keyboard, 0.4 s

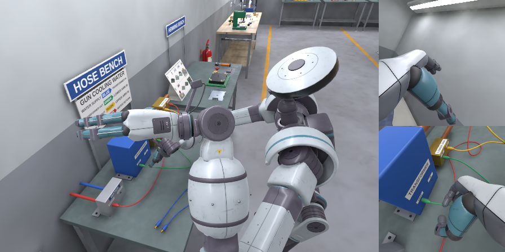R -250 936 976, -60 78 -19, 17 35 92, 14, tips 24 34 133, 26 82 135, 9 55 93. L -202 304 460, -87 29 39, 48 41 77, 119, tips 21 14 152, 30 -130 154, 6 -130 154. Base. Camera 1058, -2 57 82, 100 4 0

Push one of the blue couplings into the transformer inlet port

R> d17 r4 s56 i5 q15 j1
